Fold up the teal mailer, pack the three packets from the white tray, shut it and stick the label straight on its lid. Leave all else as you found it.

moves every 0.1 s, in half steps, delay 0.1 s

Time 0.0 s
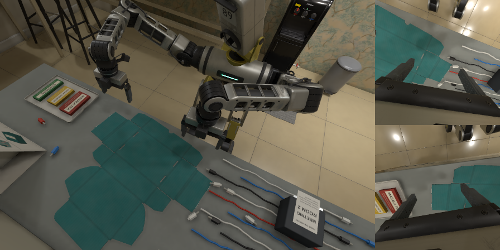C556 R441655388500600500592500462110e449605460 L523640329500600500592500462110e593596342

hold
R500496500 L500496500
R500484500e500484500 L500484500e500484500
R500470500e500468500 L500470500e500468500
R500456500e500458500 L500456500e500458500
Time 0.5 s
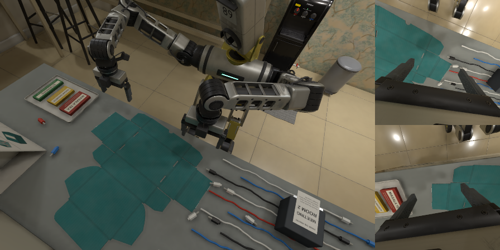C556 R441652388500600500592500462110e449604460 L523637329500600500592500462110e593595342

R500448500e501454499 L500448500e499456501
R500450500e501454499 L500448500e499454501
R500454500e500454500 L500454500e499456501
R500458500e500456500 L500458500e500458500
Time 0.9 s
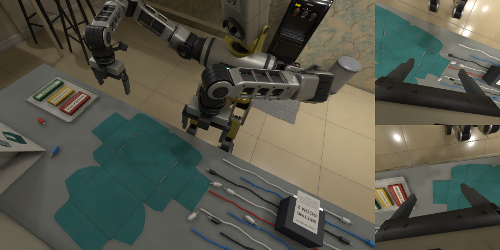C556 R441642388500600500592500462110e449595460 L523626329500600500592500462110e593585343

R500458500e500458500 L500458500e500458500
R500460500e500460500 L500460500e500458500
R500460500e500460500 L500460500e500458500
R500460500e500460500 L500462500e500458500
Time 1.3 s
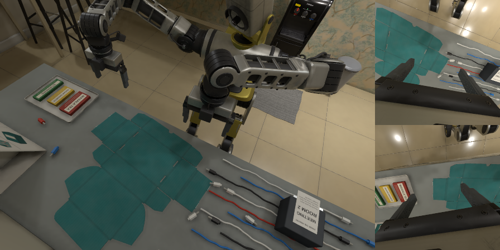C556 R441633388500600500592500462110e449585460 L523617329500600500592500462110e593576343

R500462500e500460500 L500462500e501460499
R500472500e499464501 L500470500e501462496
R500486500e499478501 L500484500e501476496
hold
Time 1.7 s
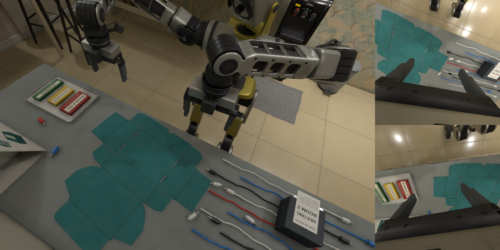C556 R441626388500600500592500462110e449577460 L523610329500600500592500462110e593568342

R500500500
hold
hold
hold
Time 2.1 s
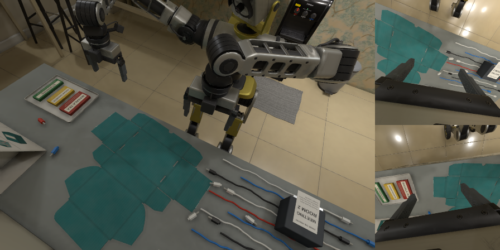C556 R441626388500600500592500462110e449576460 L523610329500600500592500462110e593567342

B497500495
B491500483
B483500468
R500498506 L499498504 B475501454
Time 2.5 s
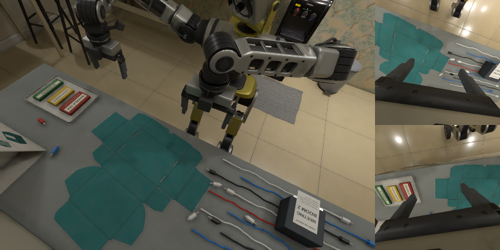C556 R440626394500600500591500459110e450576463 L521610332500600500591500459110e592567343

B469502443
B464502434
R500500503 L500500503 B461502429
B460503427
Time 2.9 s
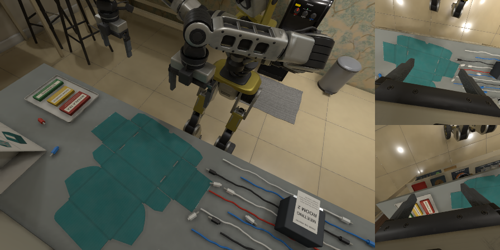C556 R442626430500600500582500443110e463576494 L510610355500600500582500443110e583567352

B462503428
B465503434
B469502443
B475501454
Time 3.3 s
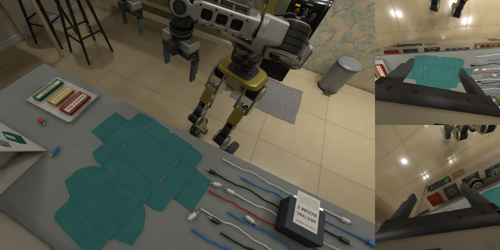C556 R451626467500600500570500429110e486577530 L504610380500600500571500429110e573567366

R500498497 L500500497 B483500467
R499500496 B491500482
B501500491
R499500496 L501500496 B512500487
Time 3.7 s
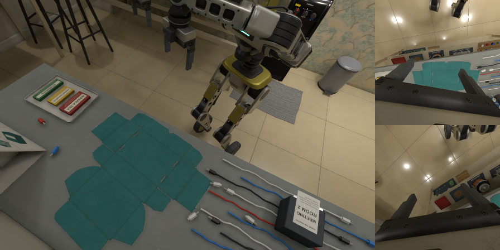C556 R459626487500600500562500422110e500576545 L502610395500600500563500422110e570567373

B525500473
R497502500 L496502499 B537499457
L494502500 B547497445
L496502501 B555496436
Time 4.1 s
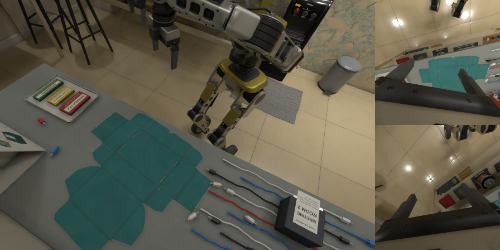C556 R452625492500600500555500416110e499576546 L487610396500600500555500417110e556567369

R499502501 B561496430
B564496426
B563496426
R500500503 B560496430
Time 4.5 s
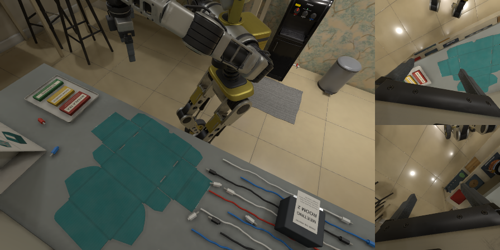C556 R439626507500600500536500407110e496576550 L453610406500600500536500407110e516567365

B554497437
B546497447
B535498459
R501498499 B523499472
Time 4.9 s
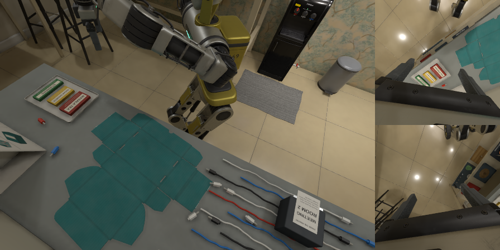C556 R430626521500600500519500402110e495577554 L426610419500600500519500402110e479567368

B511500487
R501498496 L503498497 B502500501
L503498497 B499500514
B500500526
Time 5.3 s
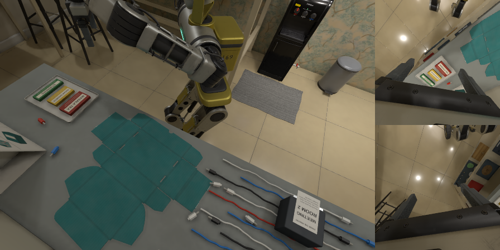C556 R428626523500600500516500401110e494576554 L422610422500600500517500401110e470567370

B501500537
R497500497 L499502496 B501500547
B501500556
B501500564
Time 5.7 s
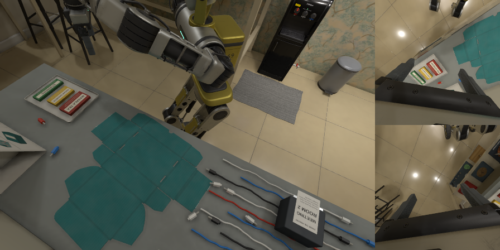C556 R420626512500600500526500403110e482576549 L424610411500600500526500403110e477567364

R499500499 B501500571
B501500576
B501500578
B501500579
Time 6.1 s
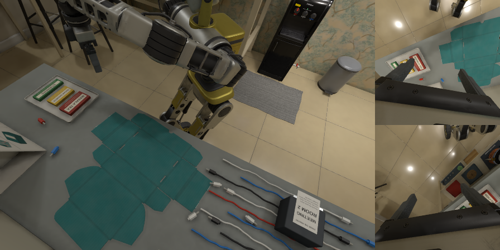C556 R405626483500600500548500412110e460576536 L433610385500600500548500412110e493567353

B501500579
B501500577
B500501572
B500501566
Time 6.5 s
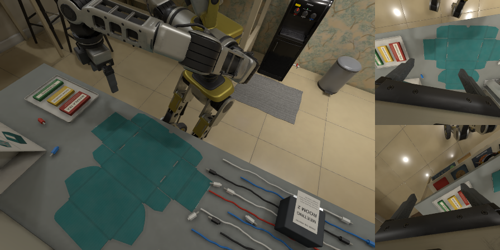C556 R398626452500600500567500426110e438575515 L447610363500600500567500426110e514567346

B501500559
B501499551
R499502501 B500500540
R500500503 B500500529
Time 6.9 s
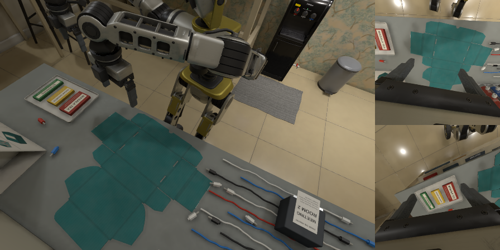C556 R397626429500600500578500438110e425575497 L460610349500600500579500438110e530567343

B500500518
R499500501 L499500501
R497502503 L497500503
R500500503
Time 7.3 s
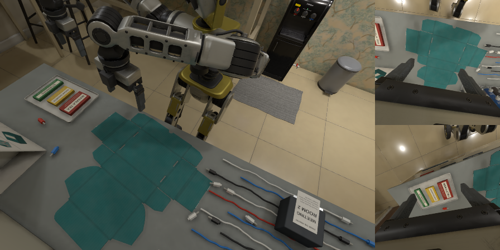C556 R398626423500600500581500441110e422576490 L465610346500600500581500442110e536567343

hold
hold
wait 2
L499500501
L496502504503498503500
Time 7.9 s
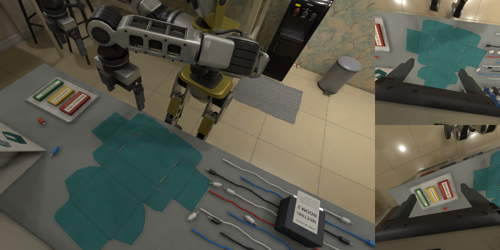C556 R398626423500600500581500441110e422576491 L464610346500600500581500442110e536567343

L492502511509494506500
L488504521514490508500
L481504529520486511500
L475502537526480514500e504506493
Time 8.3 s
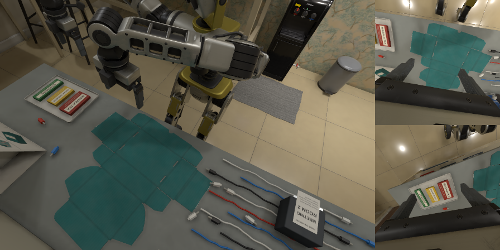C556 R398626423500600500581500441110e422576491 L462611350495600507584508446110e536568342

L471498544531476514500e506508491
L468492553538472515500e505512486
L463486559547466515500e508516483
L461474560554460513500e510518481
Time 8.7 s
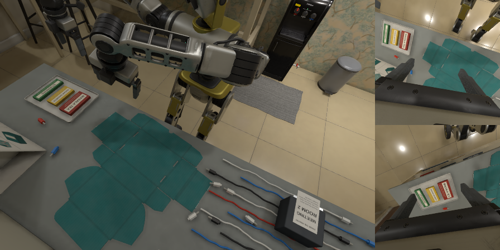C556 R398626423500600500581500441110e422576491 L457610358484595526590525464110e537570340

L460462561562456510500e510522479
L458448560571454507500e511524477
L455434552579450502500e514528477
L457418539586448495500e514530477
